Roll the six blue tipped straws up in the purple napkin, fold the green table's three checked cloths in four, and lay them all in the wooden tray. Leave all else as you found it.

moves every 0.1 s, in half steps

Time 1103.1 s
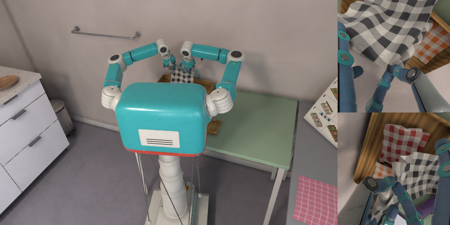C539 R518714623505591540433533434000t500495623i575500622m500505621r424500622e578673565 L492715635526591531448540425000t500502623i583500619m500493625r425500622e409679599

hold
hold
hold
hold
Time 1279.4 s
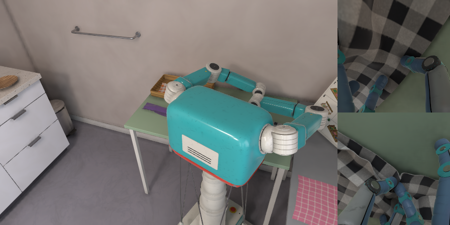C539 R602766529504600507427498568000t500497623i575500622m500508623r425500622e652705475 L613771555499600498422500563029t500521623i595500610m500478623r406500610e547693574

Lt500495500m500505500
Lt500496500m500505500
Lt500496500m500505500
Lt500496500m500505500
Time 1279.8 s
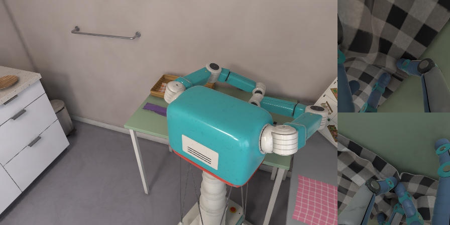C539 R602766529504600507427498568000t500497623i575500622m500508624r425500622e652705475 L613771555500600498423501563017t500515623i595500610m500484623r406500611e547693574

Lt500496500m500505500
Lt500496500m500505500
Lt500496500m500505500
Lt500496500m500505500
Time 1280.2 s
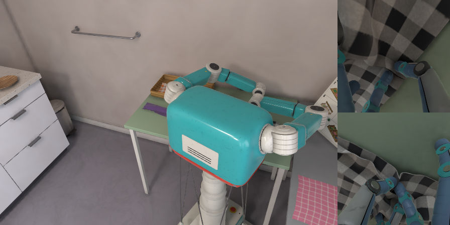C539 R602766529504600507427498568000t500497623i575500622m500508624r425500622e652705475 L613771555500600498423501563006t500510623i595500610m500490623r406500611e547693574

L498504499t500496500i501500499m500505500
Lt500496500m500505500
L497504500t500495500m500501500
L497504500t500494497m500509495r498500498
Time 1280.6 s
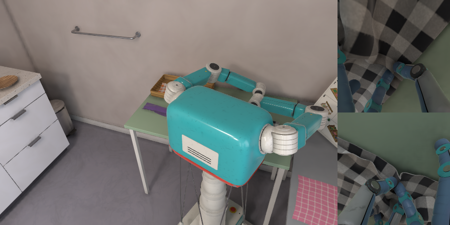C539 R602766529504600508427498568000t500497623i575500622m500508624r425500622e652705475 L613771555500600498423501563002t500508624i594500610m500492624r406500611e547693574

Lt500486491i499500500m500521486r501500500
L498504499t500479485i497500503m500531476r503500502
L498502499t500478484i495500504m500532474r504500503
Li495500504r503500503
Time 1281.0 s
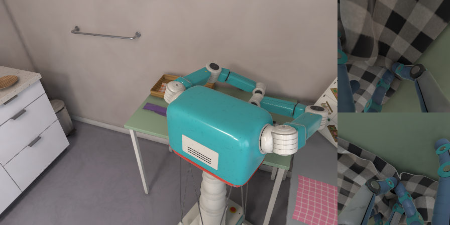C539 R602766529504600508427498568000t500497623i575500622m500508624r425500622e652705475 L613771555499600498422501563000t500506623i590500614m500493623r413500616e547693574

Li495500503r502500501
Li496500503r501500501
Li497500502r503500502
L498504499i496500502r504500502
Li498500501r502500501
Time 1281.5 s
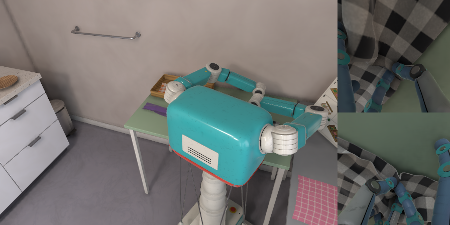C539 R602766529504600508427498568000t500497623i575500622m500508624r425500622e652705475 L613771555499600498422501563000t500506623i585500617m500493623r415500618e547693574

Li498500501r502500501
L498502499i496500502r504500502
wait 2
Li497500501r503500501
L498504499i497500501
Li497500501r503500501
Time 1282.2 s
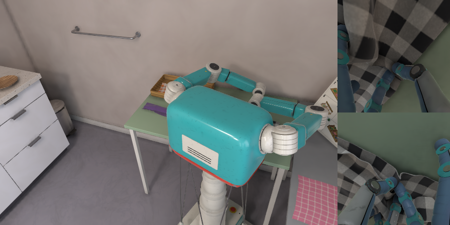C539 R602766529504600508427498568000t500497623i575500622m500508624r425500622e652705475 L613771555500600498422501563000t500506623i576500621m500493623r424500621e547693574

Li498500501
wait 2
L498502499
R498494499 L498500499499498502500
R498490499 L498494499
R500486500503500500500 L498488499499498502500
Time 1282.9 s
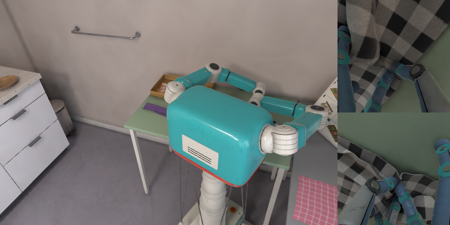C539 R602765529504600508427498568000t500497623i575500622m500508624r425500622e652705475 L613771555499600498422500562000t500506623i576500622m500493623r424500622e547693574

R498484499 L500480500499496502500
R498482499 L502474501497496500500
R498482499 L500472500497496500500
R498480499 L500472500496496502500
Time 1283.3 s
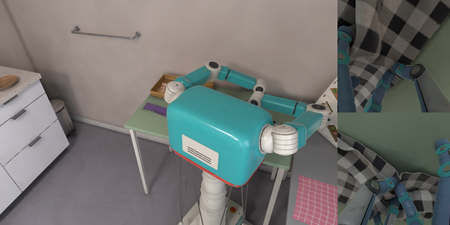C539 R602762529504600509427497568000t500497623i575500622m500508624r425500622e653703475 L613766555498600495420501560000t500506623i575500622m500493623r424500622e547691575

R498480499503500500500 L500472500496496502500
R498480499 L500474500498496503500
R500480497 L500474500498496503500
R500480497501500498500 L500472500497494500500
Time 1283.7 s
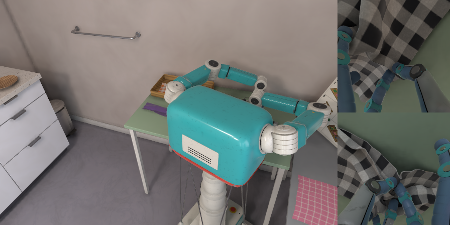C539 R602758529504599510427496568000t500497623i575500622m500508624r425500622e653701475 L613761555496600493418501557000t500506623i575500622m500493623r424500622e547689575

R497480498 L499472502497494500500
R496482499503500500500 L500474500496496502500
R498484499 L500478500
R500486497 L498482499499498502500
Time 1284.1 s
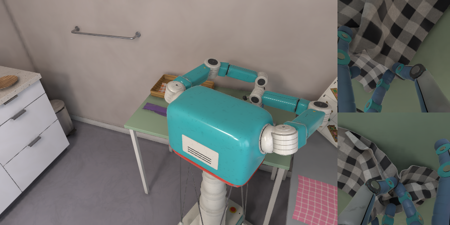C539 R601755529505599511427496568000t500497623i575500622m500508624r425500622e654699475 L613756556495599491416501555000t500506623i575500622m500493623r424500622e546687576

R498490499 L498486499
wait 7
R498496499
hold
hold
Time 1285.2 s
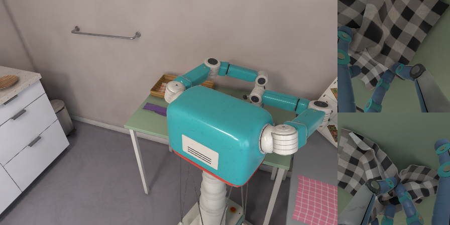C539 R601754529505599511427496568000t500497623i575500622m500508624r425500622e654699475 L613755556495599491416501554000t500506623i575500622m500493623r424500622e546686576

hold
hold
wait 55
R498496499501500498500 L498496499497500500500
hold
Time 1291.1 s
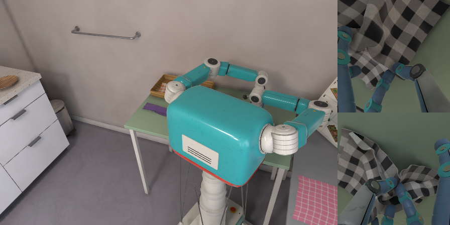C539 R601754529505599512427496568000t500497623i575500622m500508624r425500622e654698475 L613755556495599490416501554000t500506623i575500622m500493623r424500622e546686576

R498496496504500498500 L498494499496500502500
R498494496506500499500 L500494497493502502500
R498494496504500498500 L500494497493504502500
R498494496505498496500 L498494499492502501500
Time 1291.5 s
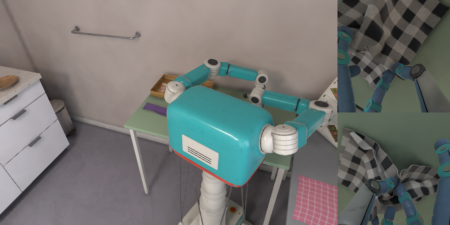C539 R601754528506599514427495568000t500497623i575500622m500508624r425500622e654698475 L613754555493599486417502556000t500506623i575500622m500493623r424500622e547687575

R498494496507498498500 L498494499492502501500
R498494496507500498500 L497494498493502502500
R498494496505500496500 L498492496492504504500
R498494496505498496500 L500492497490504503500
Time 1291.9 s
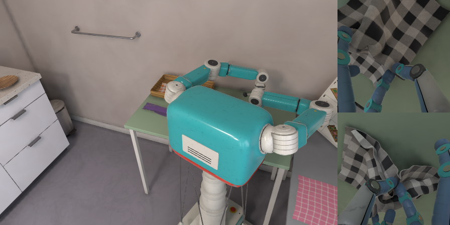C539 R601753528509598519426493567000t500497623i575500622m500508624r425500622e655698474 L613753555490597479418505557000t500506623i575500622m500493623r424500622e547688575

R498494496505498496500 L498494499492502501500
R498494496505500496500 L498494499493502502500
R498494496507500498500 L498494499493502502500
R498494496507498498500 L500494497490504503500
